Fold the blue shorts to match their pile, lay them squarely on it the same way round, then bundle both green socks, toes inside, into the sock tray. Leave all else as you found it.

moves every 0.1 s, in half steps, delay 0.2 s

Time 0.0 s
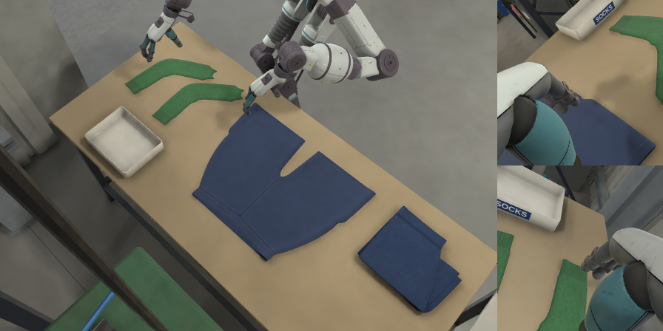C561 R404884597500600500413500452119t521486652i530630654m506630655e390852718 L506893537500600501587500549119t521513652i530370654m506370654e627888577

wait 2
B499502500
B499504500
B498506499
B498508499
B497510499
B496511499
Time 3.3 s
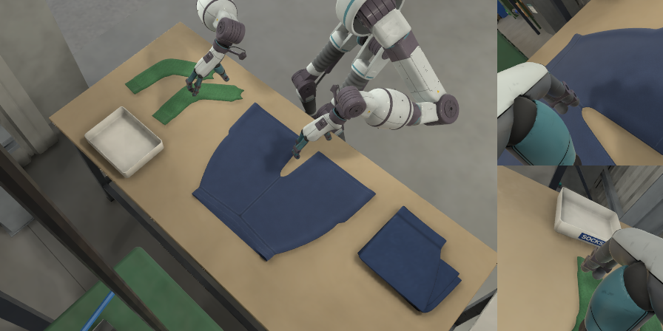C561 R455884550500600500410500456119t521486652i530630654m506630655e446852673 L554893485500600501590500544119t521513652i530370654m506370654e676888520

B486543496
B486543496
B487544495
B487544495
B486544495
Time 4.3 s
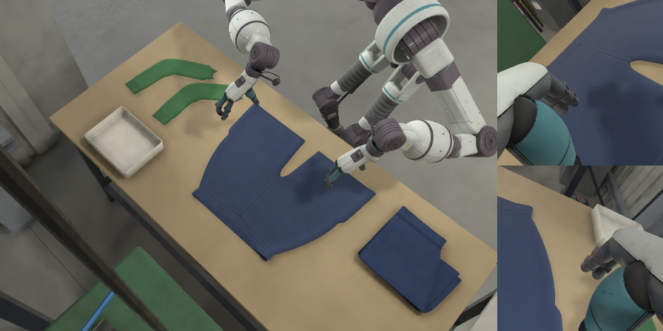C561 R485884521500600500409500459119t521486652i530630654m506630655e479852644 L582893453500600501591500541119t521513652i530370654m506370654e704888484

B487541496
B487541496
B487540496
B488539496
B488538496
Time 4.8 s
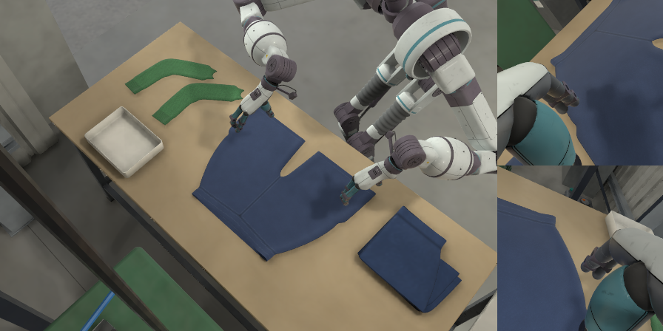C561 R499884506500600500408500460119t521486652i530630654m506630655e495852629 L595893437500600501592500540119t521513652i530370654m506370654e718888466

B488537496
B489536496
B489535497
B489534497
B490533497
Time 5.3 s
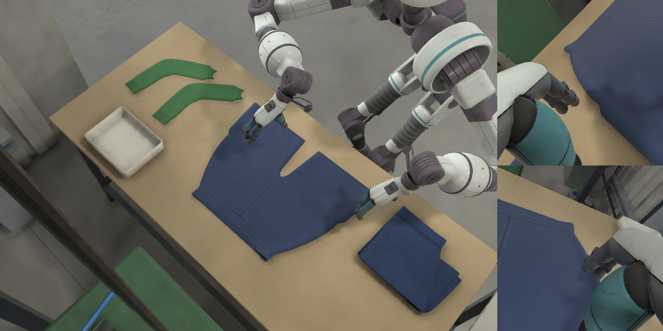C561 R511884493500600500408500461119t521486652i530630654m506630655e509852616 L606893422500600501592500539119t521513652i530370654m506370654e730888450

B491531497
B491530497
B491528497
B491527497
B492525498
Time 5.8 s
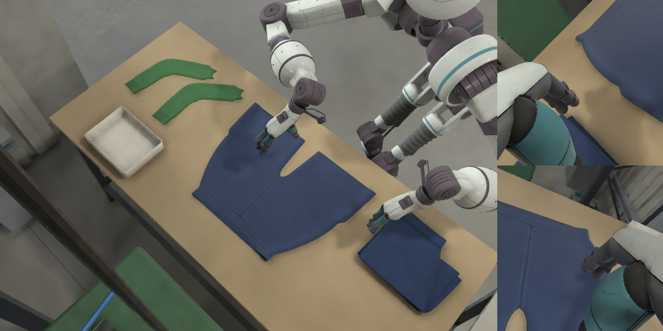C561 R521884482500600500407500462119t521486652i530630654m506630655e521852604 L615893410500600501593500538119t521513652i530370654m506370654e740888436

B492524498
B493522498
B494520498
B495518498
B495516498
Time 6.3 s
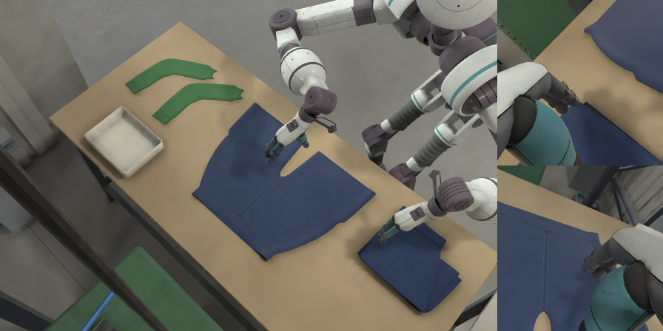C561 R529884474500600500407500463119t521486652i530630654m506630655e530852596 L622893401500600501593500537119t521513652i530370654m506370654e747888425

B495515498
B496513499
B496511499
B497509499
B498507499
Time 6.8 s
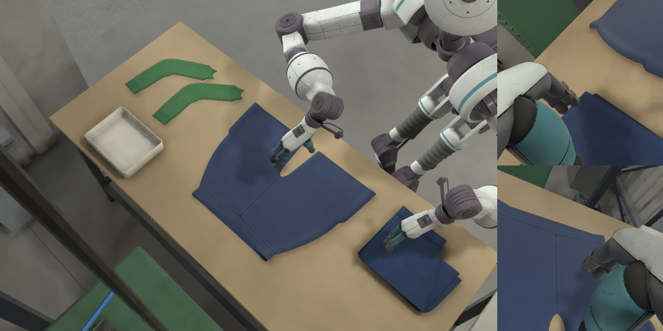C561 R534884468500600500407500464119t521486652i530630654m506630655e536852590 L627893394500600501593500537119t521513652i530370654m506370654e752888418

B499505500
B499503500
hold
hold
hold
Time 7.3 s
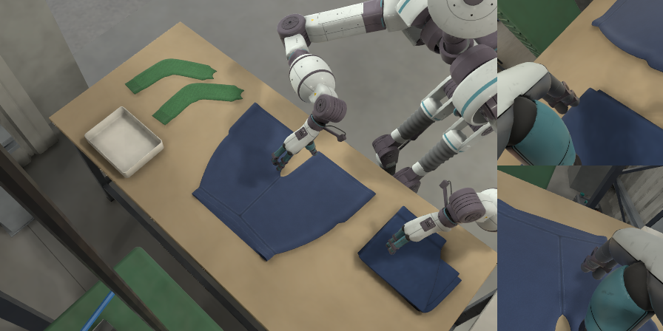C561 R536884466500600500407500464119t521486652i530630654m506630655e538852587 L629893392500600501593500536119t521513652i530370654m506370654e754888415

hold
hold
hold
E490500
E465500
E432499
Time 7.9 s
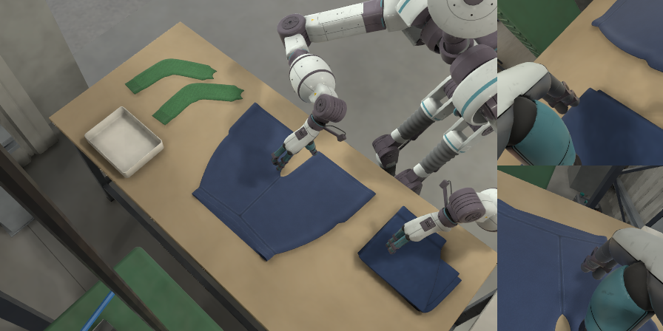C561 R536884466500600500407500464119t521486652i530630654m506630655e538852587 L629893392500600501593500536119t521513652i530370654m506370654e754888415

E405499
E394498
E406499
E436499
hold
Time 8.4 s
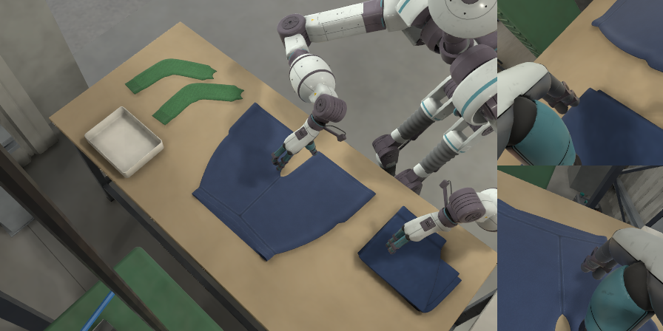C561 R536884466500600500407500464119t521486652i530630654m506630655e538852587 L629893392500600501593500536119t521513652i530370654m506370654e754888415

hold
hold
hold
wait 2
R498500503 L490498501
R494500508500498500500 L477496502500498500500
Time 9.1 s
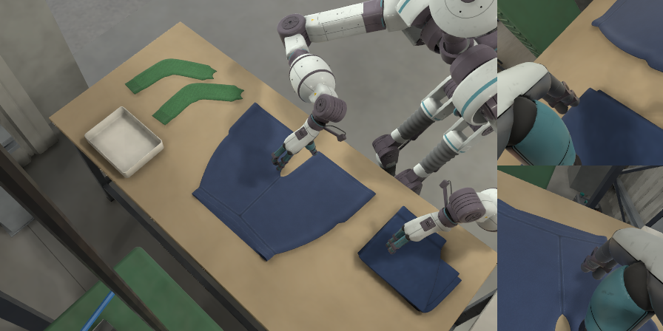C561 R536884466500600500407500464119t521486652i530630654m506630655e538852587 L629893392500600501593500536119t521513652i530370654m506370654e754888415

R492500516t500501500i500499500m500499500 L464494507500496500500t500499500i500501500m500501500
R488502521500496500500m500498500 L453490512500494500500m500502500
R485502526500496500500t500504501i500497501m500497500 L441488513500494500500t500496501i500503501m500503500
R483502529500494500500t500502501m500497500 L430488516500494500500t500498501m500503500
R481502536500494500500 L416488519499492502500
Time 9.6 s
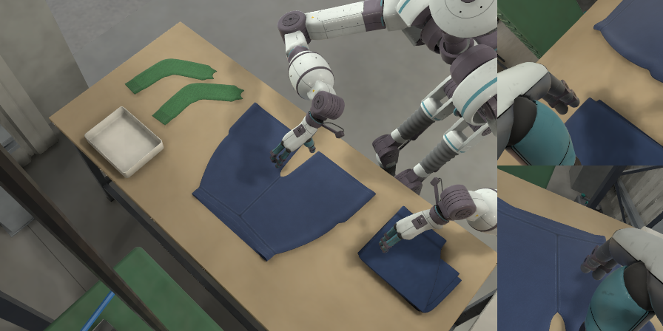C561 R534884469500600500408500462119t521488652i530628654m506629654e539852591 L621891394500600501592500539119t521512652i530372654m506371654e748888409

R479502539500494500500t500501500i500498500 L406486522499490502500t500498500i500502500e391504440
R477502542500494500500m500498500e508486556 L401486523500490500500t500496501i500501500e380508446
R477504542500492500500t500502500e510484557 L400488525500490500500t500492502i500503501m500502500e375512460
R475504541498492499500t500503501i500499500m500499500e513486557 L401490526499490502500t500499500i500502500m500503500
R478506541498492499500t500503500i500498500m500498500e514490555 L403492527499490502500t500496501i500503501m500501501
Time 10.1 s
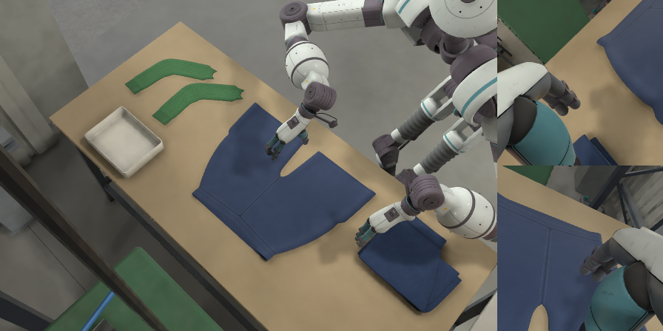C561 R529885479500600500410500457114t522491653i530625655m506626654e540850603 L598888399501600500589499546113t522508653i530375655m506374654e723888393

R478504541500494500500t500503500m500499500 L403492527501490503500t500503499i500498499m500501500
R478504541500494500500t500507501i500496501m500498500 L403494527502492501500t500499499i500501499m500504500
R478506541500494500500t500501500i500498500m500497500 L405496528500492500500i500502499
R478508541500492500500t500504500i500498500m500498500 L405496528499490502500t500497500i500504500m500505500
R478508541500492500500t500509501i500494501m500497500 L405498531499490502500t500496501m500502500
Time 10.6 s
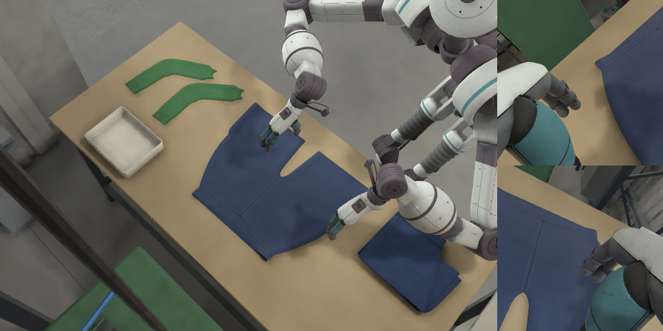C561 R523886489500600500413500451105t522497654i530621655m506624654e544847616 L573886406501600501584499554107t522505653i530378655m506378655e691893390

R476508539498492499500t500501500i500499500m500497500 L405498531499490502500t500490501i500506501m500503500
R476508539498494499500t500499500m500499500 L405498531499490502500t499498500i500502500
R477510538500494500500t500502500i500499500m500498500e517482543 L405502531500490500500t500498500i500502500
R477508535500494500500t500499499i500500499m500497500 L407502532500490500500t500489501i500508501m500506500
R476506537500492500500t500501499i500497499m500495500 L407500532499490502500t500500499i500501500m500503500
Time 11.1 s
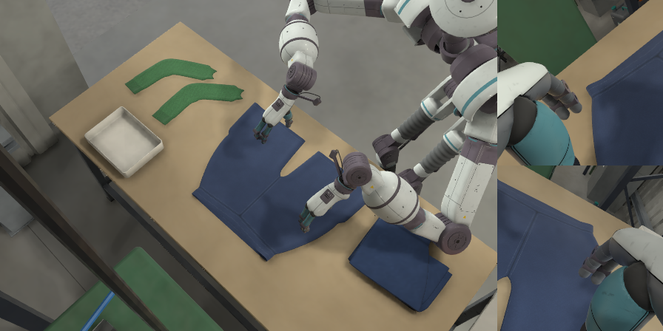C561 R517888499500600500416500446099t522500654i530619655m506620654e549845628 L549886413501600500579499561095t522498654i530383655m506382655e662895397

R479508539500492500500t500498499i500501499m500499500 L407500535499490502500m500501500
R479508539500492500500t500506500i500497500m500497500 L408502537499490502500t500498500i500502500m500502500
R479510539500494500500t500502500m500498500 L409504536499490502500t500501500i500498499m500501500
R477512538500494500500t500504500i500496500m500499500 L409508536501490503500t500499500i500501499m500503500
R478512536498494499500t500508501i500493501m500497500 L409510536501490503500t500503499i500497499m499500500
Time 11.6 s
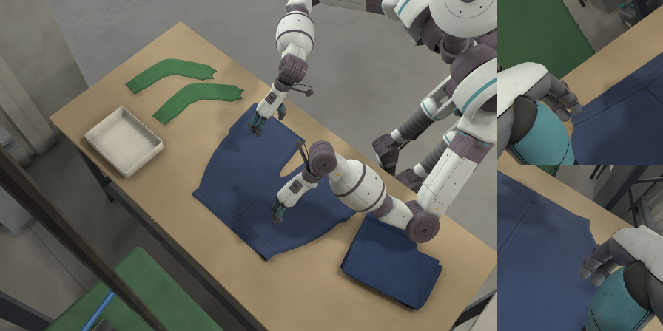C561 R511890509500600500420500440092t522503653i530616654m506616654e553841638 L525886422501600500573499568087t522495654i530387655m506386655e638893407

R478514536498494499500t500501500i500497500m500497500 L411514537499490502500t500496500i500502501m500502500e430478545
R478514536500496500500t500502500i500498500m500499500 L411518537499490502500t500501500i500502500e432476544
R478516536500496500500t500504500i500497500m500498500 L411520537499488502500t500498500i500505500m500503500e434474545
R478518536500494500500t500499500i500499500m500497500 L411524540499488502500i500503500e437460530
R478520536500494500500t500502500i500498500m500498500 L411524540499490502500t500497500i500501500e437456530
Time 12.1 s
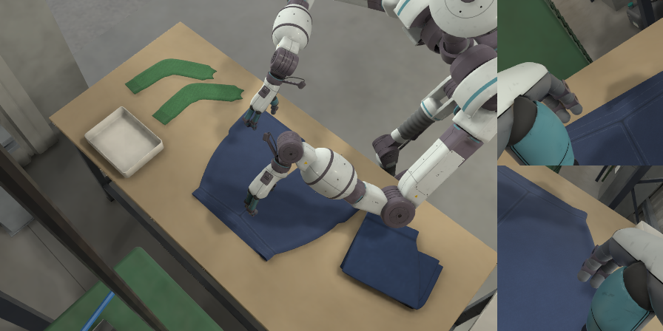C561 R506894518500600500423500436083t522507653i530610655m506613654e558839645 L502889431501600500566499575086t522494654i530388655m506389655e619888419

R478522536500494500500t499498500 L411526537501490503500t500487500i500507500m500505499e440462544
R480524534500494500500t500501500i500498500m500496500 L411532540501490503500t500499500i500502500m500503500
R478520536500494500500t500503500i500498500m500498500 L411532540501490503500t500500499m500501500
R478522536500494500500t500500499i500499500m500499500 L414534543501490503500t500503500i500501500m500501501
R478524533t500501500i500499500m500497500 L414536543499488502500m500502500
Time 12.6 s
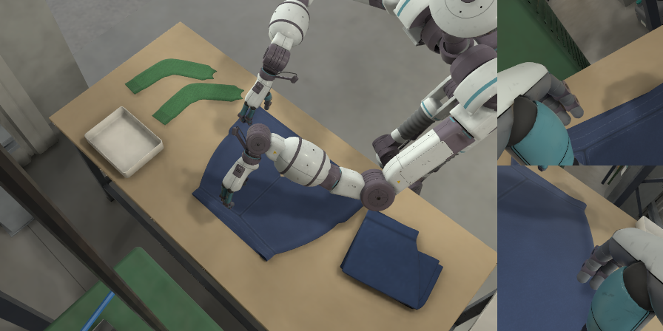C561 R500899527500600501427500432078t521509654i530607655m506609654e562837651 L479895441501600500559499581074t522488654i530393655m506393654e602878430

R478526533498496499500t500504500i500496500 L415536545499490502500t500499500i500500499e439438567
R481524533498494499500t500502500i500499500m500499500 L423534540498490503500i500502500m500502500e442426551
R484520528499494502500t500502500i500498500m500498500 L430530533499492504500t500496500m500501500e448422542
R488516521t500503500i500498500 L443526527501492503500t500499500m500501500e456426545
R489512517500498500500t500501500i500499500m500499500 L454522522t500497500i500502500m500501500e461434548
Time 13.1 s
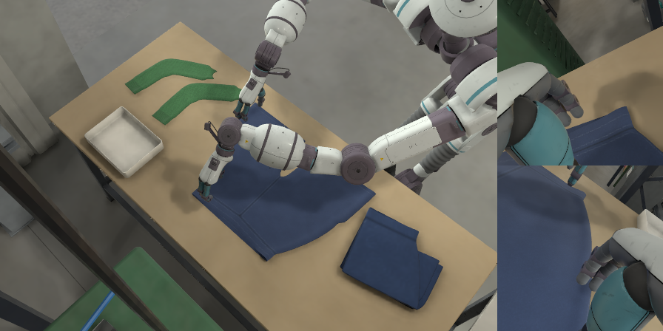C561 R495905536500600500430500428072t522512653i530604655m506606654e566836655 L458904452501600499551500586073t522489653i530395654m506396655e585863448

R491510513500498500500t500502500i500499500m500499500 L466516518501496503500t499500500e472448546
R493508510500498500500t500499500m500499500 L475514512e480462537
L488508507501498503500t500501500
hold
L500502500
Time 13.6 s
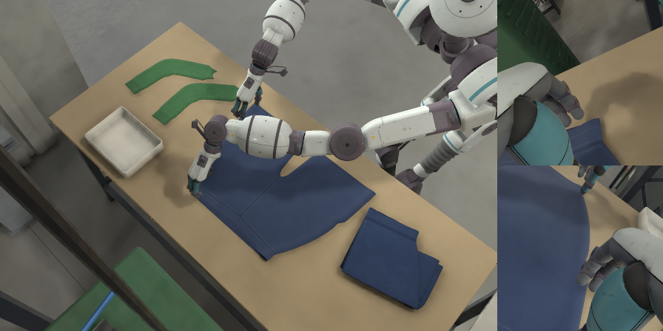C561 R493908540500600500432500427069t522514653i530603655m506604654e567835657 L448908457501600499548500588070t521487653i530397655m506396655e576847460

R500500500
hold
hold
R500500500
R500502500 L500502500
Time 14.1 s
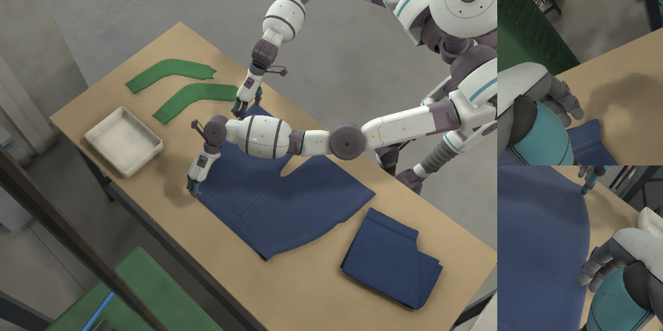C561 R493908540500600500432500427069t522513653i530603655m506604655e567835657 L448908457500600500547500588070t521487653i530397655m506397655e575846461

R500506500 L502506501
R501514503 L504512505e501502496
R502522504 L506520506e502504494
R503522507 L506520506e502504494
R502518504 L505516503503500499500e502504494
R501510503 L503508502e501500496
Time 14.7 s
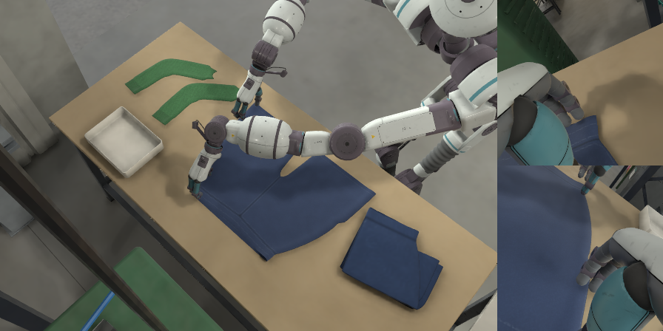C561 R493910540500600500432500427069t522513653i530603655m506604655e567836657 L449911458500600499547500588070t521487653i530397655m506397655e576847460

R500504500 Le499498497
hold
L500502500
hold
R500502500
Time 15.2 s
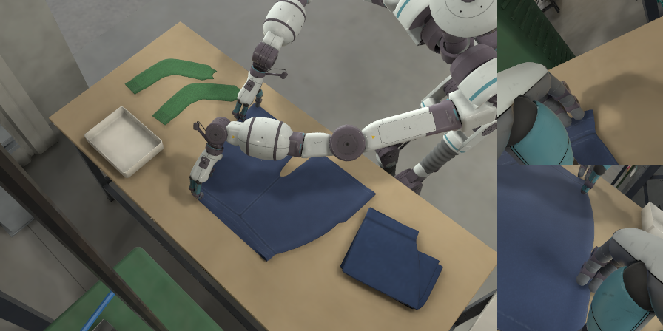C561 R493913541500600500432500427069t522513653i530603655m506604655e568837657 L449913458500600501547499588070t521487653i530397655m506397655e576847459

R500504500 L500504500
R500506500 L500506500
R500506500 L500508500
R500508500 L499506502
R500508500 L500506500
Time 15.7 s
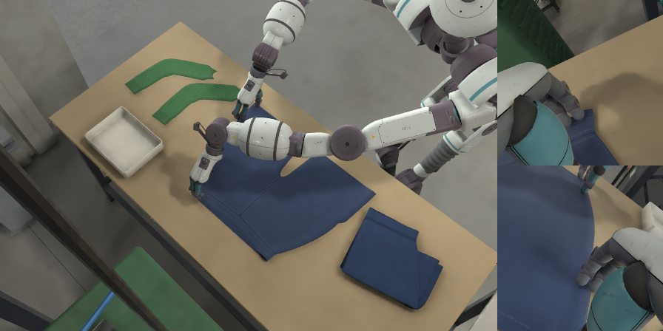C561 R493914541500600500432500427069t522513653i530603655m506604655e568837657 L449914458500600501547499588070t521487653i530397655m506397655e576847460

R500508500 L500506500
R500506500 L501508498
R500506500 L500508500
R500508500 L500508500
R500508500 L500508500
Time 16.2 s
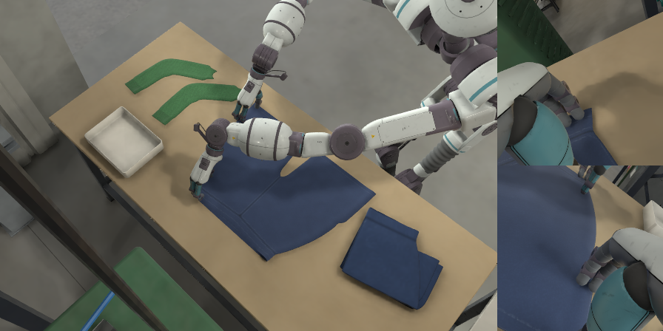C561 R493915541500600500432500427069t522513653i530603655m506604655e568838657 L449915459500600501547499588070t521487653i530397655m506397655e576848461

R500508500
Ri500501500
Rt500499500 L500508500
hold
Ri501501500m499499500 L500508500i501500500
hold
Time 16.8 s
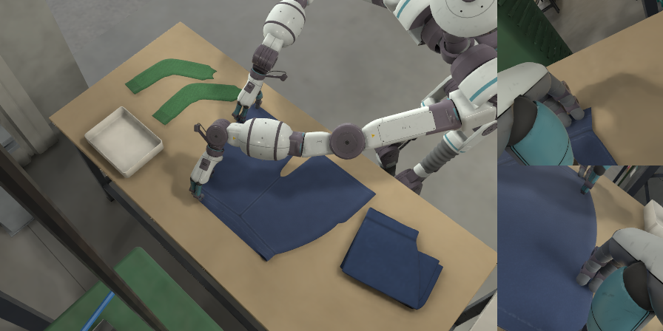C561 R493916541500600500432500427070t521513653i529603655m506604654e568838656 L449916459500600500547500588070t521487653i530397655m506397654e576848461

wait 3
Li500499500
Rt500501500i500498500m500498500 Lt500498500i500502500m500502500
R498508499t500504500i500497500 L501508503t500496500i500503500m500501500
R497506498t501512500i500492500m501496500 L502508504t500487500i500508500m500504500
R495506497t501523498i500486499m501493499 L502508504t501476497i500516499m500508499
R495508497t502533494i500479497m500489498 L502508504t502466493i500523497m500513498
R495508497t502527494i500481497m500487498 L501508506i500520496m500513498
R495506497t501514496i500488498 L501506506t502485496i500512497
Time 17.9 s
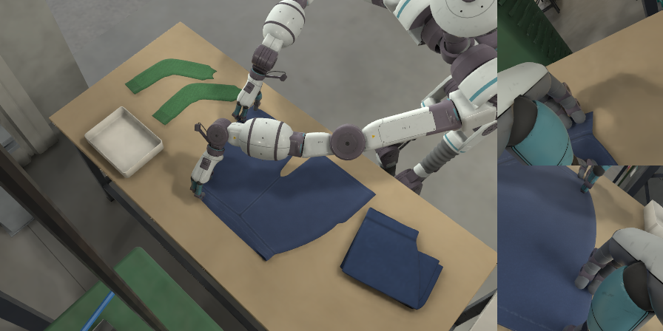C561 R493916540500600500432500427047t522528652i530593654m506598654e567838656 L450916459500600500547500588046t522471652i530407654m506403653e576848461

R495506497t500497501i500497500m500497500 L501504503t500500501i500500501m500502501
Rt498484504i500506501m500502501 L502502501t499512504i500491503m500497502
R497504498t498478505i500511502m500505502 L502502504t499519504i500486503m500495502
R495504497t499484504i500509503m500502502 L502506504t499514503i500491502m500498502
R494508494t499488502i500507502 L502506504t500508501i500493501m500499501
